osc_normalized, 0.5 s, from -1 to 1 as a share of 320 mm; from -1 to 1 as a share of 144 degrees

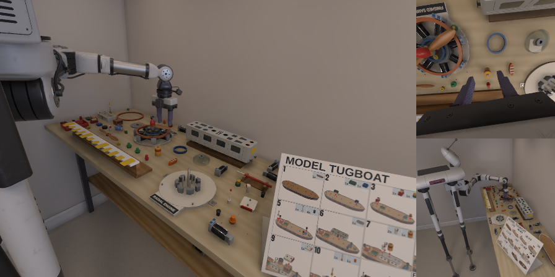R 775 17 162, 0 0 -100, -13 -99 0, 50. Base. Camera 2 -478 501, 86 30 -41, 36 -93 8

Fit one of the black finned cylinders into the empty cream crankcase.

[0.000, 0.000, 0.000, 0.000, 0.000, 0.000, 0.09, 0.139, -0.304, -0.039]
